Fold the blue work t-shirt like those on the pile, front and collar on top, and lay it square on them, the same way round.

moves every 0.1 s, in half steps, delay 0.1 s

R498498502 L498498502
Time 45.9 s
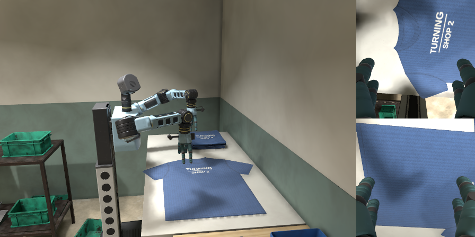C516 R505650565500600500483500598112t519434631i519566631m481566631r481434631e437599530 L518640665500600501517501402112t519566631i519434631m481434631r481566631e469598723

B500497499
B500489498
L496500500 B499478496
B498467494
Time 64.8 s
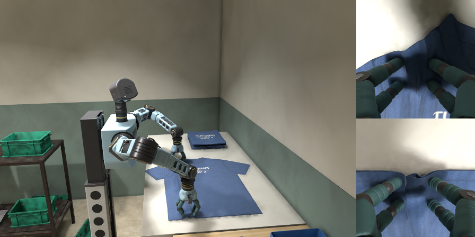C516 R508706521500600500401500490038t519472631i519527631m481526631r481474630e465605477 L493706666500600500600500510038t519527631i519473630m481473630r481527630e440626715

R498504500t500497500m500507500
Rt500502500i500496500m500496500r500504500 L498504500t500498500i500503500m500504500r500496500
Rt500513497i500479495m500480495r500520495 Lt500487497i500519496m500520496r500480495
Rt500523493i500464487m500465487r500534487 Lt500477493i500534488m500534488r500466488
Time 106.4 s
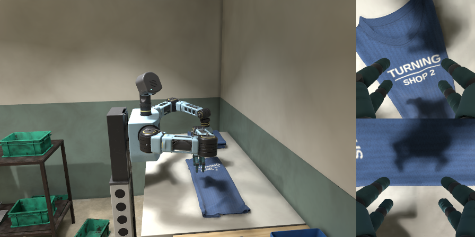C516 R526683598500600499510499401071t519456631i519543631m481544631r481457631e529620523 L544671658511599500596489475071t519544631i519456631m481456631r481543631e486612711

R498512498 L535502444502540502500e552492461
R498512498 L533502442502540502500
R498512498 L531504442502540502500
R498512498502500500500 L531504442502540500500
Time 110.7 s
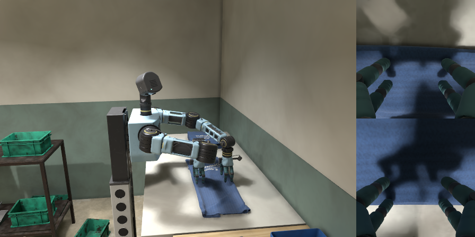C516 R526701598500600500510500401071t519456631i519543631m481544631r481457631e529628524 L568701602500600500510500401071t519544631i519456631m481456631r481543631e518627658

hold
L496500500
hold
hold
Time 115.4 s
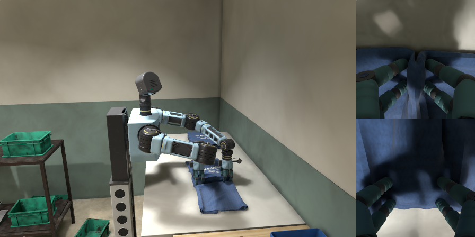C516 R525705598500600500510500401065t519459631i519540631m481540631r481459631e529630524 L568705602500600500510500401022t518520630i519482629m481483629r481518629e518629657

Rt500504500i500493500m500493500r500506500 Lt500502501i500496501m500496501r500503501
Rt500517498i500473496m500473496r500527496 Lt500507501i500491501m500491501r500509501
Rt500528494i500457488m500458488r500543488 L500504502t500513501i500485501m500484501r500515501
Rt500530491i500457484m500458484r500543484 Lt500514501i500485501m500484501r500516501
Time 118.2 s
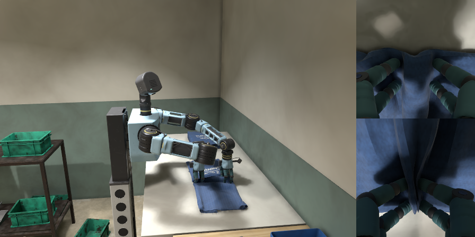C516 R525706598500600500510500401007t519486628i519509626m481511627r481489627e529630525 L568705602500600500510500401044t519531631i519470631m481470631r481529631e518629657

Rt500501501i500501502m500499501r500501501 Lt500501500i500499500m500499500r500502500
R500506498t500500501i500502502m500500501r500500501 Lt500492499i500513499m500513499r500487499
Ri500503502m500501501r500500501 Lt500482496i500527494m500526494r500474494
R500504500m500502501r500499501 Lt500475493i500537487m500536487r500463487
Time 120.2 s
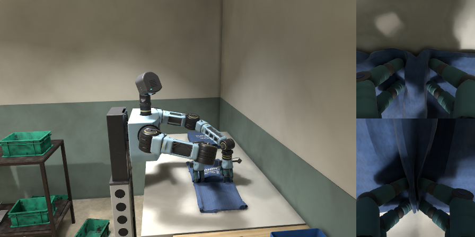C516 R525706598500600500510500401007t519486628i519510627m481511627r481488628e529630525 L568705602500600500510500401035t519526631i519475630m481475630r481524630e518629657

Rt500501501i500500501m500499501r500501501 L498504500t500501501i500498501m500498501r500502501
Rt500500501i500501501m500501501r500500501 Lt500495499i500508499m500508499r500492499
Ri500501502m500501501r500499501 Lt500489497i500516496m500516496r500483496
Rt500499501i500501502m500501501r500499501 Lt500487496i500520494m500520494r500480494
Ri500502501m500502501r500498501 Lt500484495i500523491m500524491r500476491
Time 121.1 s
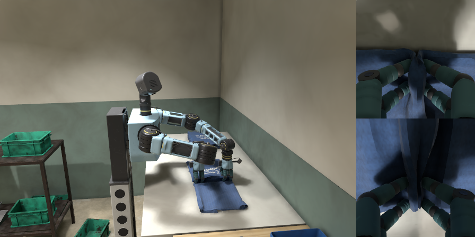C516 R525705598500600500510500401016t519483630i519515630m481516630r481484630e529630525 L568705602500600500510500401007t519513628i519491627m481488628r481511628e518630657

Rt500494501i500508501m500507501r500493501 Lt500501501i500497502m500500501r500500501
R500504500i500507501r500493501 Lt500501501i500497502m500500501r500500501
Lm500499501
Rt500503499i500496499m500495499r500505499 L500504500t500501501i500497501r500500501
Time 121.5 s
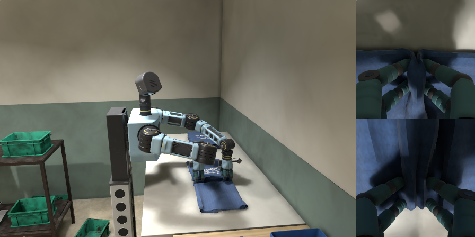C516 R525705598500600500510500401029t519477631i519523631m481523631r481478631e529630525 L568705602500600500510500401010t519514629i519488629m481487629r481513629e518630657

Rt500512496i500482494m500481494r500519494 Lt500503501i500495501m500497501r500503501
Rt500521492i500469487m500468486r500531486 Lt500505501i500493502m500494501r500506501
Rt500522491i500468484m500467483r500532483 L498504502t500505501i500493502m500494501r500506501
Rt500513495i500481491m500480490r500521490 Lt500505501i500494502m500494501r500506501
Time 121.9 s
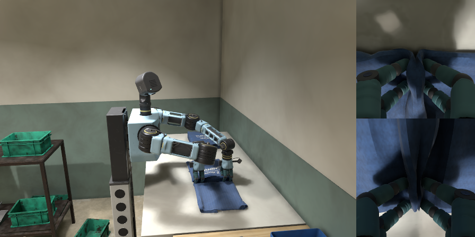C516 R525705598500600500510500401014t519484629i519514628m481514629r481487628e529630525 L568705602500600500510500401013t519515630i519486630m481486630r481514630e518630657

R498502500t500508498i500490496m500488495r500514495 Lt500504501i500494501m500495501r500506501
Rt500504500i500495499m500493498r500509498 L498504500t500504501
R498504500t500502501i500497501m500496500r500505499 L498504500i500495501m500496501
Rt500501500i500499501m500498500r500503499 Lt500503501i500496501r500504501
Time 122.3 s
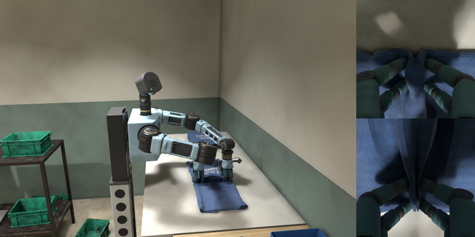C516 R525706598500600500510500401008t519487629i519511628m481511628r481489629e529630525 L568705602500600500510500401024t519520631i519480631m481480631r481520631e518629657

Rt500500501i500500501m500499500r500501500 Lm500497501
Rm500499500 Lt500496499i500505499m500505499r500495499
Rt500499501i500502501m500501501r500499501 Lt500486495i500521492m500520492r500480492
R498504500t500497501i500505502m500504502r500496502 L498504502t500477489i500533483m500533483r500467483
Ri500505502m500505502r500495502 Lt500479490i500531483m500531483r500469483
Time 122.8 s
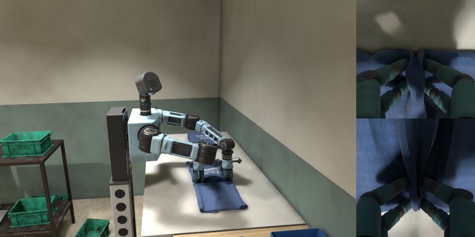C516 R525705598500600500510500401011t519486630i519513629m481513630r481487630e529630525 L568705602500600500510500401007t519513629i519489628m481488628r481512628e518629657

Rt500503501i500499501m500497501r500502501 Lt500481491i500528483m500530482r500471483
R498504500t500503501 L498502500t500481490i500529481m500531481r500471482
Rt500504501i500497501r500504501
Rt500505500i500496501m500495500r500505500 L498504500t500480490m500531480r500470481
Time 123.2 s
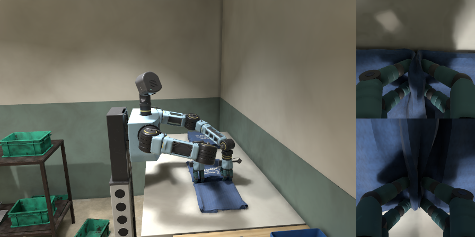C516 R525705598500600500510500401012t519486631i519514631m481514631r481487631e529630525 L568705602500600500510500401004t518511628i519491628m481489628r481510628e518630657

Rt500506500m500494500r500506500 Li500529481
R498504498t500502499i500494499r500506499
Rt500503499i500497499m500497499r500503499
Rt500514494i500482492m500482491r500518491 L500504500
Rt500524488i500469482m500469481r500532481
Rt500529482i500461472m500461471r500540470
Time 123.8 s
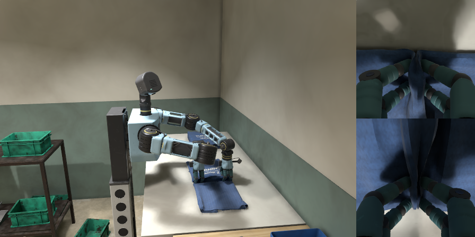C516 R525705598500600500510500401007t519489632i519512631m481511631r481489632e529630525 L568706602500600500510500401004t518511628i519491628m481489628r481510628e518630657

Ri500462473r500539471
Ri500463474m500462472
Rt500527483
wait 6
R500502500 L498500502
R502500498 L498494502500500498500
R502494500 L498490502
R500488500502502500500 L498484502502500498500i500530481
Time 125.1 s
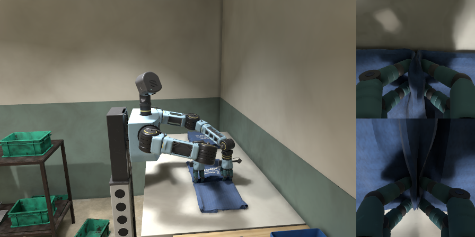C516 R525705598500600500510500401005t519490631i519511630m481510631r481490631e529630525 L568705603500600500510500401004t518511628i519491628m481489628r481510628e518629657

R498480502 L498478502
R498474502504500498500 L498472504502500498500
R498468504504500498500 L496466504502500498500i500530480
R498464506504500498500 L496462506502500498500
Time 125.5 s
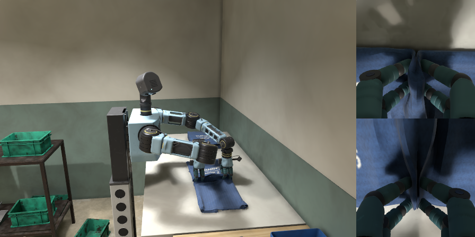C516 R526701599500600502510502401005t519490631i519511630m481510631r481490631e529629524 L568701603501600501510501401004t518511628i519491628m481489629r481510628e518627658

R498458508506500498500 L496458508502500498500m500532479
R498454508506500498500 L498452508504500498500
R495448510508500498500 L495448512504500498500
R495444512508500496500 L495444514504500496500
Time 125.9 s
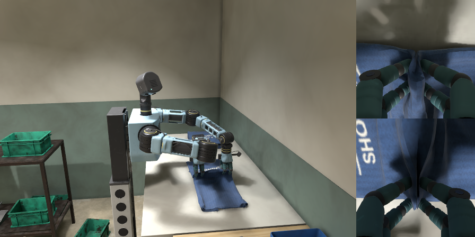C516 R526695600501600505510504401005t519490631i519511630m481510631r481490631e529626522 L568695604502600502510502401004t518511628i519491628m481489629r481510628e518624661

R497442516510500497500 L495442518504500496500
R495442520510500497500 L495440520506500496500
R495440526510500495500 L495440524506500496500
R494440530512500495500 L494440528506500496500
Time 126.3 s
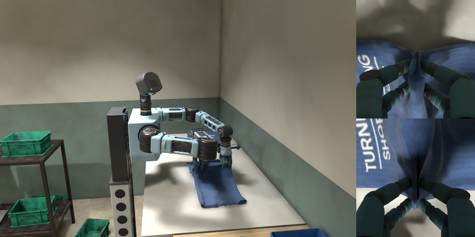C516 R525684603504599511510510401005t519490631i519511630m481510631r481490632e529622521 L567684607505600506510505401004t518511628i519490628m481489629r481510628e518618664

R494442532512498495500 L494440534506500496500
R494442534512498495500 L494442536506500496500
R494442538512498495500 L492442538506500496500
R494442538514500495500 L494442538506498496500
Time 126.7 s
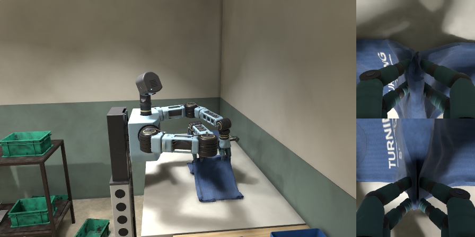C516 R525675608507598517511516402005t519490631i519511630m481510631r481489632e530618523 L567675612508599509510508401004t518511628i519490628m481489629r481510628e517612669

R494444540514500495500 L492442540506498496500
R494444540514498493500 L494442540506498496500
R494444540514498493500 L494442540506500496500
R492444540514498495500m500463473 L494444540506500496500
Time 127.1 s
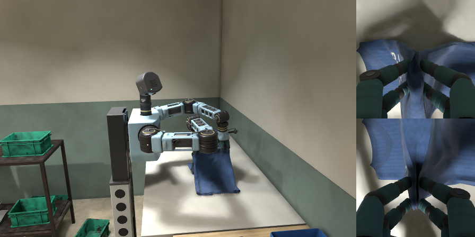C516 R524665615510596525513523404005t519490631i519511630m481509631r481489632e530615526 L566665619510599512511511401004t518511628i519490628m481489629r481510628e515607674

R494444538514498495500 L492444538506500496500
R494444536512498495500 L492444538506500496500
R494442536512498495500 L492442536506500496500
R492442536512498495500 L494442536506498494500
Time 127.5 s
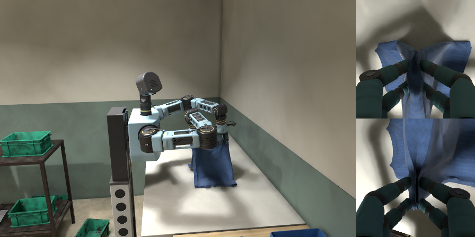C516 R524654623513594533515531406004t519490631i519510630m481509631r481489632e530611530 L565654627513598516512514402004t518511628i519490629m481489629r481509628e512602679

R494442536512498495500 L494442536
R494442536512498495500 L494442536506498494500
R494442536512498493500 L494442536i500531479
R494442536512498493500 L494442536506500494500t500480490
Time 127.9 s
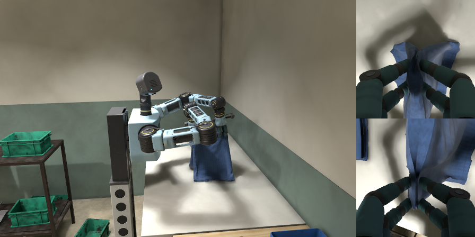C516 R523644629515591539517536408004t519490631i519510630m481509630r481489632e530607534 L564644634516597518513516402004t518510628i519490629m481488629r481509628e509598683

R494444536512498495500 L494442536506500496500
R494444536514496495500 L494442538506500494500
R496444536514496495500 L494444538506498494500r500470481
R496444538512496495500 L494444538
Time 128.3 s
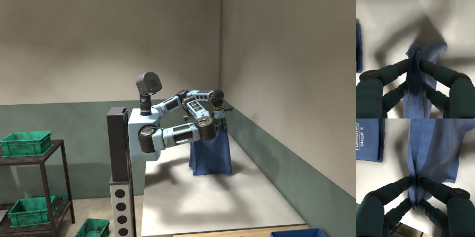C516 R523635635518588544519541411004t519490631i519510630m481509630r481489632e529604538 L564635640518596521513519403004t518510628i519490629m481488629r481509628e506594686

R496446538512498495500 L496446538504498494500m500533478
R494448538512498495500 L496446538504500494500e475470511
R496448538514498495500 L496448540504500494500e471464510
R496450538514496495500 L496448540504500494500e471468510
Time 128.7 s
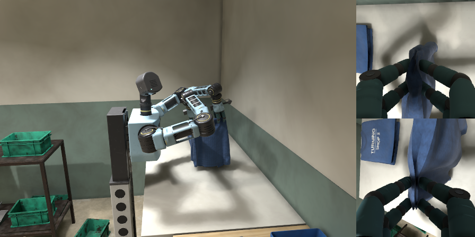C516 R522624643520583551523547415004t519490631i519510630m481509630r481489632e528600543 L564624648522595524515521403004t518510628i519490629m481488629r481509628e502591689

R500450540514496495500 L498448542504498494500i500532478
R504450542514496495500 L502450542504498494500
R509452545514496495500 L507452544504498494500
R513452545514496495500 L513454547504500494500
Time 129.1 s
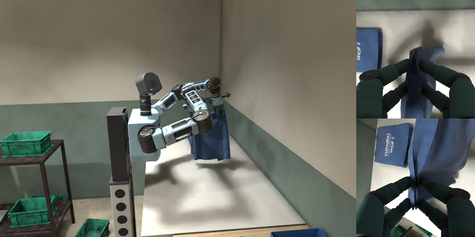C516 R523616651520579558526553419004t519490631i519510630m481508630r481489632e526598548 L564615655525593526516522404004t518510628i519490629m481488629r481509628e497586691

R517456545514496495500 L517454547502500492500
R519458547514496497500 L519456547502500492500
R521464547514496497500 L519462547502500494500
R521468547514496495500 L521468549504500494500
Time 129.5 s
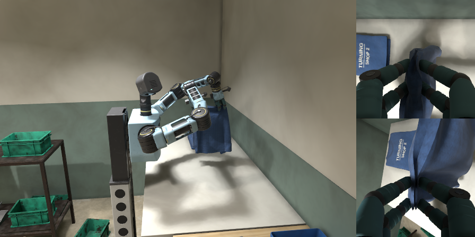C516 R526608660520574564529558424004t519490631i519510630m481508630r481488632e524596553 L568608664528592526517522404004t518510628i519490629m481488629r481509628e495585693

R523472545512496495500r500540470 L523472547504500494500
R525474546512496495500 L523474545504498494500
R524478541510496497500 L524478543502498494500
R524482539510496497500 L524482539502500494500
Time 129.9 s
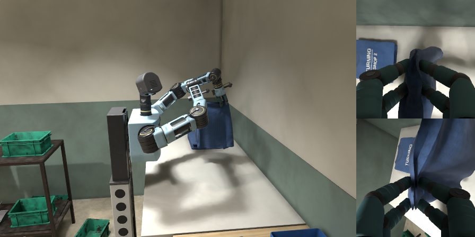C516 R530604668520570569532562428004t519490631i519510630m481508630r481488632e522595559 L571604672530591528518523404004t518510628i519489629m481488629r481509628e495584693

R522486535508498496500 L524484535
R522488531508498496500 L522486531504500496500
R519490525506498496500 L518490527
R515492521506498496500m500465475 L515492521
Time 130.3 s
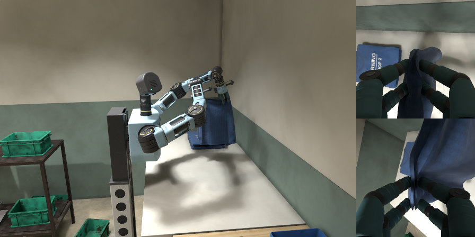C516 R536601676520566572534564431004t519490631i519510630m481508630r481488632e520595565 L577601680532590529519524405004t518510628i519489629m481488629r481509628e495584692

R513494517 L511494517
R509496515 L509494513500500496500
R507496510504500498500 L507496510
R504496506 L506496508
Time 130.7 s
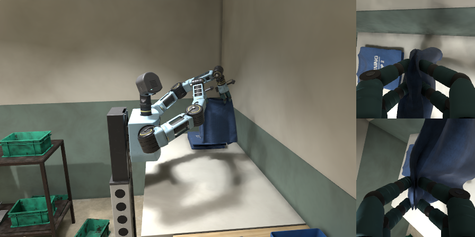C516 R538601679520565573535565433004t519490631i519510630m481508630r481488632e518595569 L579600683533590529519524405004t518510628i519489629m481488629r481509628e496584691

R502496502
hold
hold
hold
hold
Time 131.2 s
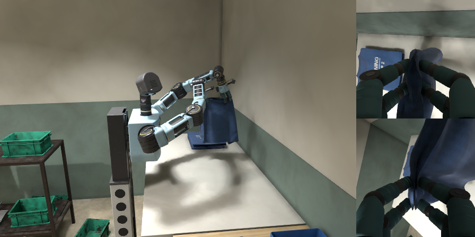C516 R539600680521564574535566433004t519490631i519510630m481508630r481488632e517596570 L580600684534590529519524405004t518510628i519489629m481488629r481509628e496584691

hold
R496498496
R496498494 L496498496
hold
L496496496
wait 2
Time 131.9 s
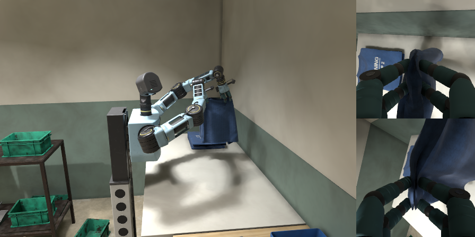C516 R539600680521564574535566433004t519490631i519510630m481508630r481488632e517596569 L580600684534590529519524405004t518510628i519489629m481488629r481509628e496584691

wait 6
R496498496
L498500496
Re506494496 Le500490504
Re508488492 Le497484510
Re513482491 Le497478516
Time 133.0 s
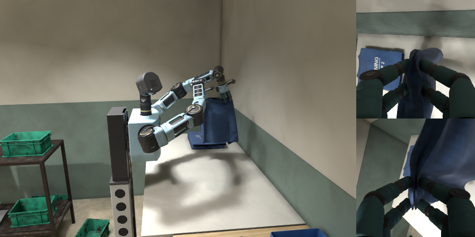C516 R539600680521564574535566433004t519490631i519510630m481508630r481488632e518595569 L580600684534590529519524405004t518510628i519489629m481488629r481509628e496584691

R496500498502498498500e513482491 L496500498e497478518
Re513480491 Le499474518
Re513480491 Le499474516
Re510478493 Le499474514
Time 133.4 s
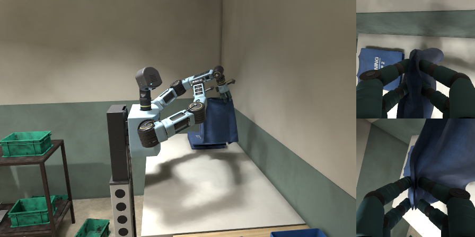C516 R539600680521564574536566434004t519490631i519510630m481508630r481488632e520592567 L580600684534589529519524405004t518510628i519489629m481488629r481509628e495579694

Re508480494 Le499476512
R496496496e506484496 L496498496e501480510
Re506488498 L496496498e502484506
hold
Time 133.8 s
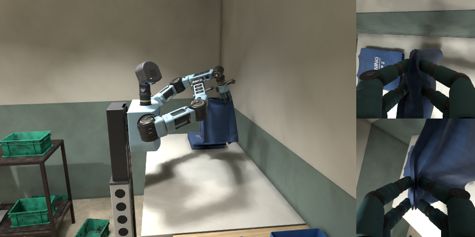C516 R539600680521563574536566434004t519490631i519510630m481508630r481488632e522588566 L580600684534589529519524405004t518510628i519489629m481488629r481509628e495575697

hold
L498498496
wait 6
R494496496500500500500 L496498498502500502500
R490494495500500502500 L496498498502498504500
